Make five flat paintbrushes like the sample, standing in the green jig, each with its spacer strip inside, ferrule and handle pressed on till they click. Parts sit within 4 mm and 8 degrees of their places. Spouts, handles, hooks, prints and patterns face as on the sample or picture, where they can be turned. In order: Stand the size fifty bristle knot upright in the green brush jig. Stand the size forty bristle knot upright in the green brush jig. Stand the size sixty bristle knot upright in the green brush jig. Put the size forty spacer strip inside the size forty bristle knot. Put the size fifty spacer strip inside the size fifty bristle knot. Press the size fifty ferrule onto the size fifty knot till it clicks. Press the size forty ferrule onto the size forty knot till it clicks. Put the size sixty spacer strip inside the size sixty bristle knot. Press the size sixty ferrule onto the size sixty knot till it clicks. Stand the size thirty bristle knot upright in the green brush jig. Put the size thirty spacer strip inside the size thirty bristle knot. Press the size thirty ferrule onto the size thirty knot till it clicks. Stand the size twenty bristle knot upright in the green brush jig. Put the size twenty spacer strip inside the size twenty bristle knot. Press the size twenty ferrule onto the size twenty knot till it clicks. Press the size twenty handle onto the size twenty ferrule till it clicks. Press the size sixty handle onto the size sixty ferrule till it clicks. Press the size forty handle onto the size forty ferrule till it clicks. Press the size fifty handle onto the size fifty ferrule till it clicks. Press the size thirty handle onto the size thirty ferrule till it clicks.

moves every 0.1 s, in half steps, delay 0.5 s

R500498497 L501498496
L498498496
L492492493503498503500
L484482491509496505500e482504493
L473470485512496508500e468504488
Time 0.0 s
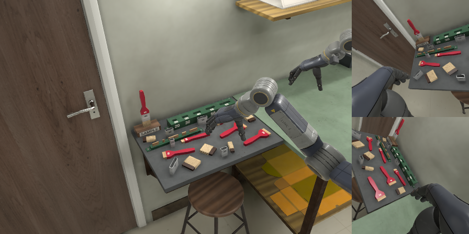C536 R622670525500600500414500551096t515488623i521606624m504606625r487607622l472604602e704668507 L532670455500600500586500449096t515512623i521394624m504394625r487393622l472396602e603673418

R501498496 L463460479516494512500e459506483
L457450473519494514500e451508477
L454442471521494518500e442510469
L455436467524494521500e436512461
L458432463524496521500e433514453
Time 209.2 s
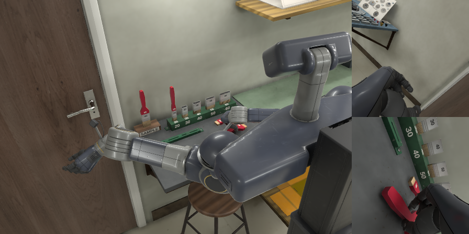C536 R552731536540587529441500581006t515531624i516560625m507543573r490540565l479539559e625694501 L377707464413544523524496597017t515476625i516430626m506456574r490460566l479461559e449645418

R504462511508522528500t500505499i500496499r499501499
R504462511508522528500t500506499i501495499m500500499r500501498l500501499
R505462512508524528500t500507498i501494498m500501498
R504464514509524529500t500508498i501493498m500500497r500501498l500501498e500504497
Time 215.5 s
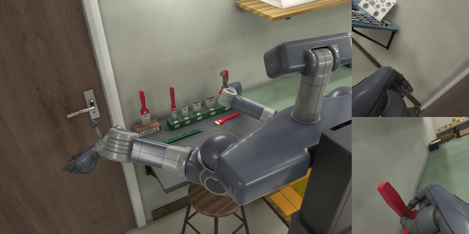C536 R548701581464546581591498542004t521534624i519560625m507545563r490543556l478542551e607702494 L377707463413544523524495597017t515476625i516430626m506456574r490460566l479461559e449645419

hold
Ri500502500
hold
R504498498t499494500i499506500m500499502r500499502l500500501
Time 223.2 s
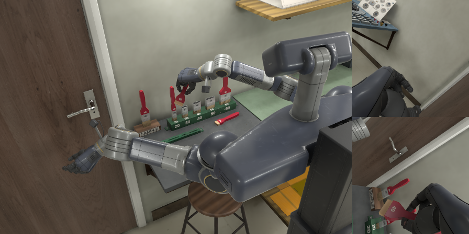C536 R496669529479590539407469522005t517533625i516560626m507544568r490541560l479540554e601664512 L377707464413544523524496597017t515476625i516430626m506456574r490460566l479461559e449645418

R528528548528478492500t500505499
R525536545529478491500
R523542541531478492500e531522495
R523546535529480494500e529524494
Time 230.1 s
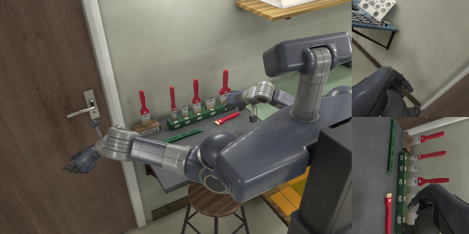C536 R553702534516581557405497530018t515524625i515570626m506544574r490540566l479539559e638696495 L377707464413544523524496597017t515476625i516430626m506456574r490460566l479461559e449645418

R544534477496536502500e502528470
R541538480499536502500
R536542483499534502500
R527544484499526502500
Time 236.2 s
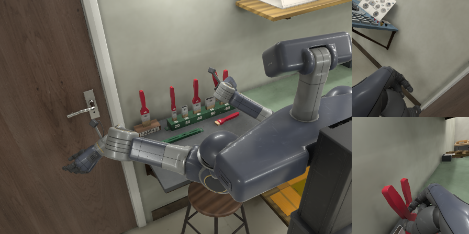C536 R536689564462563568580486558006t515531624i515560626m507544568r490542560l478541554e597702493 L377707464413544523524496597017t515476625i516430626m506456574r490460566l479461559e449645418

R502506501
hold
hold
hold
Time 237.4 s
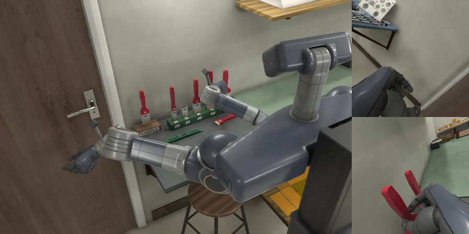C536 R528693571464549579591499542006t515531624i516560626m507544568r490542561l479541555e588698492 L377707464413544523524496597017t515476625i516430626m506456574r490460566l479461559e449645418

R503512497
hold
R503502500
R503502500
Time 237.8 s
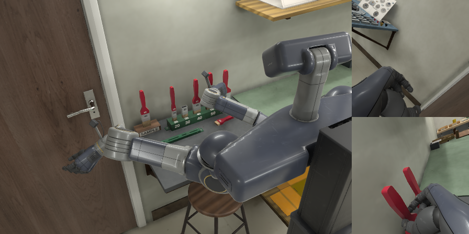C536 R528697571464549579591498542006t515531624i516560626m507544568r490542561l479541555e589699491 L377707464413544523524496597017t515476625i516430626m506456574r490460566l479461559e449645418

R503502500t500507498i501493498m500500501
R503508500t500514496i502486495
R503518500t501523492i504478491m500500499r500500499l500500499
R503532500t502530487i506470485m500500497r500501497l500500498
R503542500t502533485i506468483
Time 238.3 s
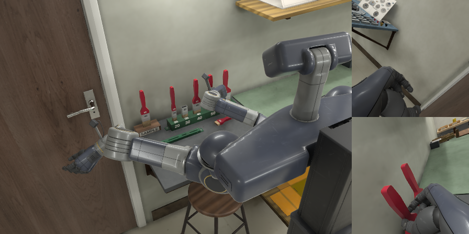C536 R528699571464549579590498543006t516531624i516559626m507544568r490542561l479541555e589701490 L377707464413544523524496597017t515476625i516430626m506456574r490460566l479461559e449645418

R503546500t500533484i505466481m500500497r500501497l500501498
R504550501t500532485e505506497
R503552503m500501498l500501499e504504498
hold
hold
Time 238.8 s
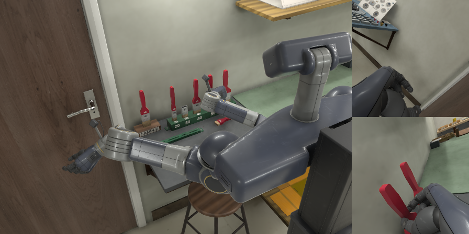C536 R528700571463548580590498543004t519533624i518558626m507544567r490542559l479541554e590701490 L377707464413544523524496597017t515476625i516430626m506456574r490460566l479461559e449645418

hold
R503538503
R503526503t498525490i503473488
R503514503t499509498i501490497
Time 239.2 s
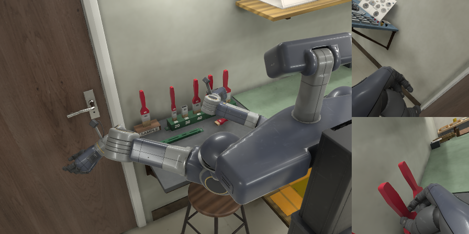C536 R528701571463545581590497543003t521534624i517558626m507545564r490543557l478542552e590701490 L378706463413544523524495597017t515476625i516430626m506456574r490460566l479461559e449645419

R503504503t500499500i500501500
R504502501t500498500i499502500
Rt500497500i499503500
Rt500497500i500504500
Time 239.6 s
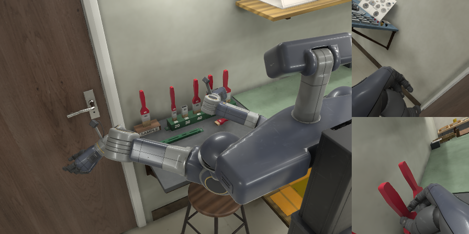C536 R528701571463546581590497543003t521534624i517558626m507545563r490543557l478542551e590701490 L377707464413544523524495597017t515476625i516430626m506456574r490460566l479461559e449645419

Rt497496500i499505499m500499505r500499502l500498503
Rt495497500i498504499m500500506r500498506l500499503
Rt495500500i498502499m500500506l500499504
R503498497t497496500i499504500m500500502l500500503
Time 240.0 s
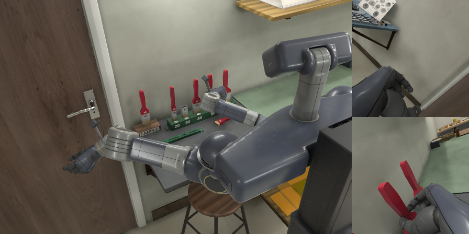C536 R528701571464549579590498543007t522531624i517561626m507545563r490543557l478542551e590701490 L377707464413544523524496597017t515476625i516430626m506456574r490460566l479461559e449645419

R505496491t498496500m499500502r500500502l500500503
R510496482m499500502r500500502
R516492472500498500500t499499500r500500502
R522486466498494499500t500502500i500499500m500499503r500499503l501499502
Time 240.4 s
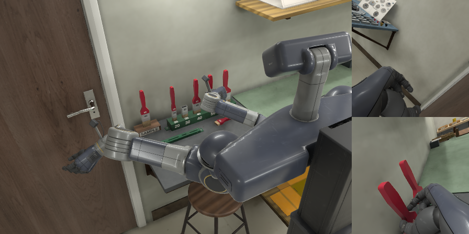C536 R528701571464549579590498543014t518527624i516566625m507545568r490541561l478540554e590701490 L377707464413544523524496597017t515476625i516430626m506456574r490460566l479461559e449644418

R522478471498486496500t500501500m500500502
R518474482498476493500m500500502
R515470492498470490500m500500501
R514468496496468489500e539504510
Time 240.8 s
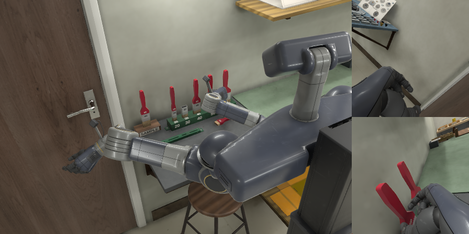C536 R529701569464549579590498543019t516524624i515570625m506545571r490541564l478540558e591702489 L377707464413544523524496597017t515476625i516430626m506456574r490460566l479461559e449644418

R517470496496468489500
R522472495496466489500
R526482494496466489500
R529494491496466489500
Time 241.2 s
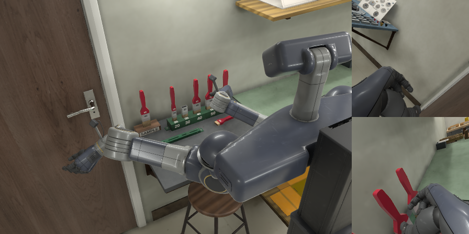C536 R533696563455552572583496555017t516525624i515569625m506544574r490540566l479539559e597706487 L377707464413544523524496597017t515476625i516430626m506456574r490460566l479461559e449644418

R526510491496466489500
R522520495498466487500
R518526497498466487500
R515530497496468489500e540504490
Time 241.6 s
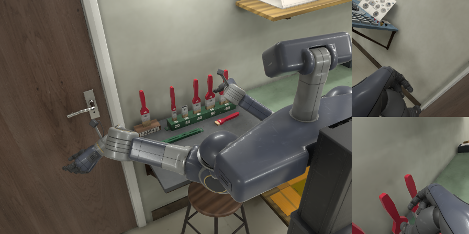C536 R536690562443559558566491574017t516525624i515569625m506544574r490540566l479539559e606708489 L377707464413544523524496597017t515476625i516430626m506456574r490460566l479461559e449645418

R514530496496468489500
R514530499496466489500
R510532501495466488500
R507532501495466488500
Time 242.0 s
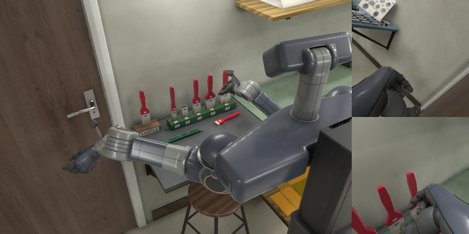C536 R541693560436566540543487589017t516525624i515569625m506544574r490540566l479539559e615711485 L377707464413544523524496597017t515476625i516430626m506456574r490460566l479461559e449645418

R507530501496466489500
R508532499496466489500
R506532500496466489500
R506530500496466489500
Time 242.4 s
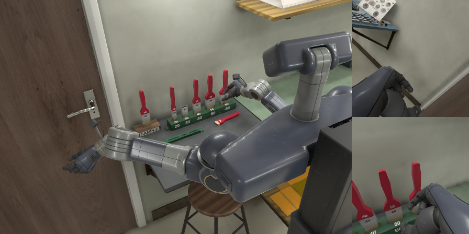C536 R543700559435573521518487598017t516525624i515569625m506544574r490540566l479539559e624712483 L377707464413544523524496597017t515476625i516430626m506456574r490460566l479461559e449645418

R506532500496468489500
R503532500496468489500e512474526
R503532500496466489500
R504532501496468489500
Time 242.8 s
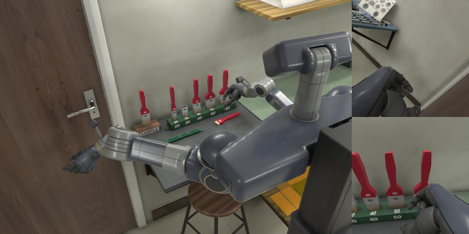C536 R545708558439579502491490599017t516525624i515569625m506544574r490540566l479539559e629710484 L377707464413544523524496597017t515476625i516430626m506456574r490460566l479461559e449645418

R501532498498474490500
R501532498498480493500
R501526498498488496500
R503516500
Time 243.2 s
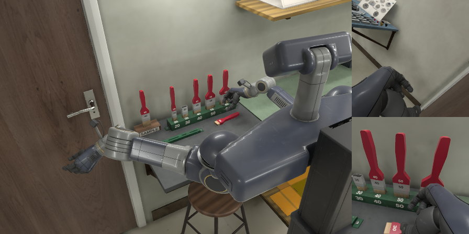C536 R545716558448584485465495594017t516525624i515569625m506544574r490540566l479539559e632706488 L377707464413544523524496597017t515476625i516430626m506456574r490460566l479461559e449645418

R501508498
hold
hold
hold
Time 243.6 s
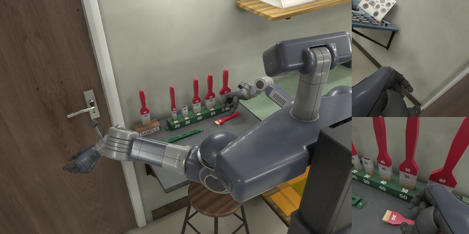C536 R546723558457586474449500586017t516525624i515569625m506544574r490540566l479539559e631702492 L377707464413544523524496597017t515476625i516430626m506456574r490460566l479461559e449645418

R501500498500498500500
hold
R503502500
R501508498
R501518498502500501500
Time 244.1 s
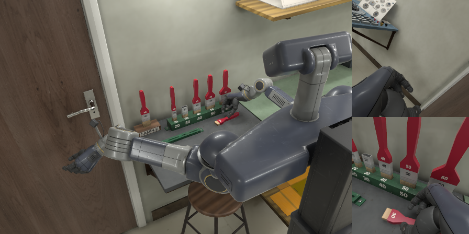C536 R546725558457587474448500585017t516525624i515569625m506544574r490540566l479539559e631703492 L377707464413544523524496597017t515476625i516430626m506456574r490460566l479461559e449645418

R501524498
R501526498
R501524498t500504500i500496500
R501516498
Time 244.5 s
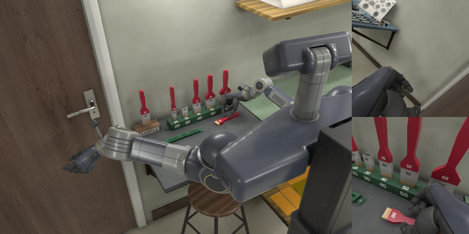C536 R546725558458587473447500585017t516525624i515569625m506544574r490540566l479539559e631703492 L377707464413544523524496597017t515476625i516430626m506456574r490460566l479461559e449645418

R501508498t500504500i500495500
Rt500504500i500495500
Rt499504500i500495500
R503502500t499504500i500495500
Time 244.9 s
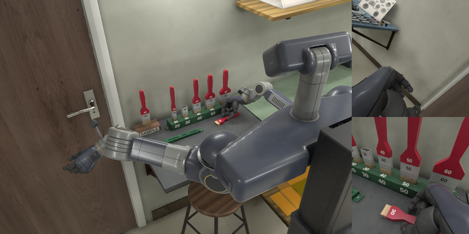C536 R546730558457587474447500585017t516525624i515569625m506544574r490540566l479539559e630705490 L377707464413544523524496597017t515476625i516430626m506456574r490460566l479461559e449645418

Rt499504500i500495500
R501502498t499505500i501495500
Rt499502499i500497499
R501500498t499506498i501494498m500500499r500501498l500500499
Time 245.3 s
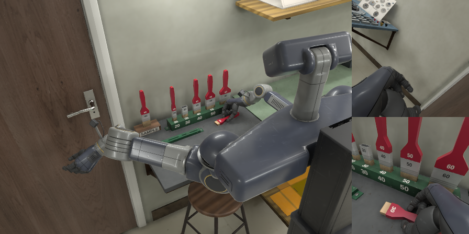C536 R546733558457587474447500585010t516529624i516563625m506544574r490540566l479539559e630705490 L377707464413544523524496597017t515476625i516430626m506456574r490460566l479461559e449645418

R501492498t500511496i502490496m500500497r500500497l500500497
R501480498501498498500t500510497l501500497
R500462494504496498500t500507498i501494498m500500497r500500497
R498448487510494498500t500504499i500496499m500500497r500500497l501501498e511486512
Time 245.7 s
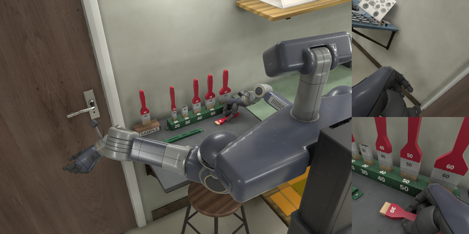C536 R546733558457587474447499585005t516532625i516559626m506544574r490540566l479539559e630705490 L377707464413544523524496597017t515476625i516430626m506456574r490460566l479461559e449645419

R494444479517488496500m500500497e513488509
R491446471524484494500r499501498l500501499e509490505
R487450465528480492500e507492504
R486450464529478491500e506492505
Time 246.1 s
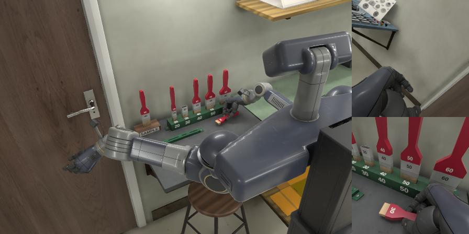C536 R546730558458587474446499584003t516533624i517558625m506544571r490540563l479539557e630705490 L377707464413544523524496597017t515476625i516430626m506456574r490460566l479461559e449645418

R483452464529480491500e505490510
R483452464529480494500
R482454466529478494500
R479454466529478491500
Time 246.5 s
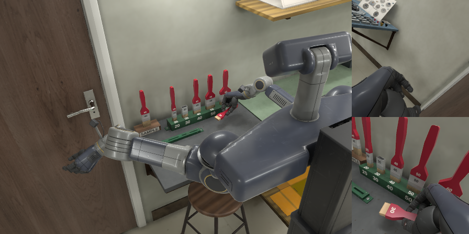C536 R544718553464592484438490578004t516532624i516559626m506544568r490541561l479541555e633702492 L377707464413544523524496597017t515476625i516430626m506456574r490460566l479461559e449644418

R476454466529480491500
R473456467529480494500
R471458470529478494500
R468458473529478491500
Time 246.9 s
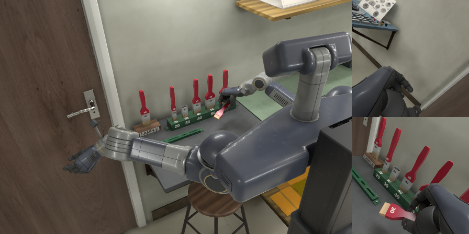C536 R540708546471596500426478563004t516532624i516559626m506544568r490541560l479541555e634701493 L377707464413544523524496597017t515476625i516430626m506456574r490460566l479461559e449645418

R465460473529480491500e484466528
R461464475529480494500t501504499e481466526
R456468481529480494500
R454472486529480491500
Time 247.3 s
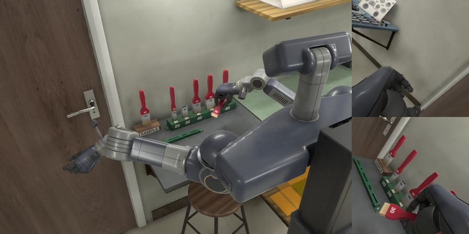C536 R535698540476595518415470544004t516532624i516559626m506544568r490541560l479541555e633697497 L377707464413544523524496597017t515476625i516430626m506456574r490460566l479461559e449645418

R453478494529478491500
R450482499529478494500
R451490508529480494500
R452494516531480492500t501506499i500494498
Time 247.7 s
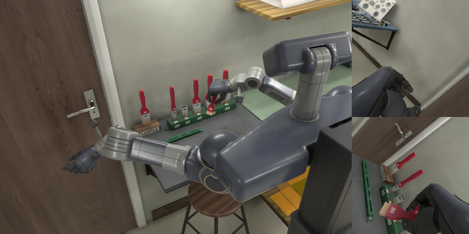C536 R526690535478591536408469522004t516532624i516559626m506544568r490541560l479541555e629690502 L377707464413544523524496597017t515476625i516430626m506456574r490460566l479461559e449645418

R454500523531480492500t501507499i501493498m500500499r500501499l500500499
R458506527529478494500t501508498m500500498r500501498
R464510532529478494500i501492498m500500497l500500498
R467512538531480492500t501509497i501491497m500500497r500501498e485478508
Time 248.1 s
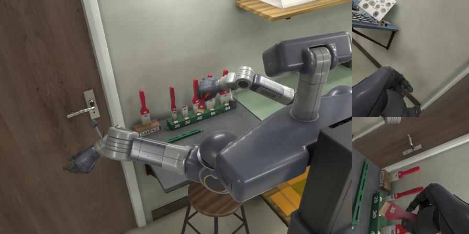C536 R514685535477582552404473500004t516532624i516559626m506544568r490541560l479541555e622684507 L377707464413544523524496597017t515476625i516430626m506456574r490460566l479461559e449645418

R470516541531480492500t501508498r500501498l500501498e485476508
R476516543529480494500m500501498r500501498
R483520538524482494500
R487524531521484494500t500508498i501493498
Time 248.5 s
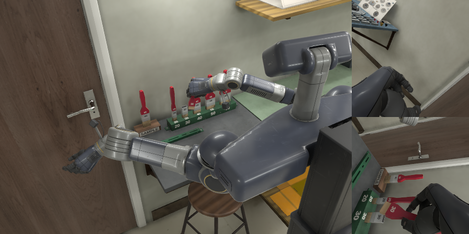C536 R504685542472570566404482479004t517533625i516558626m506544567r490542559l478541554e616679509 L377707464413544523524496597017t515476625i516430626m506456574r490460566l479461559e449645418

R494520519514490496500t500505499i501496499m500499501r500500501l501499501
R499514507506496500500m500499502r500499502l501499502
R502506501m500499503r500499502
R504502498r500499502l500499502
